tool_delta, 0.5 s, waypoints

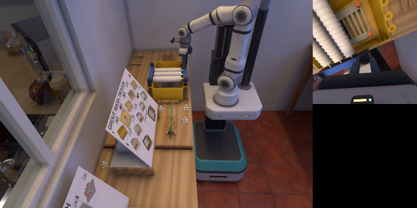R 132 794 1273, 1 100 0, 41 0 91, 27. Base. Camera 964, -5 67 74, 100 8 0

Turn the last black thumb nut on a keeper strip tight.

R500499499500500466515 B500500500
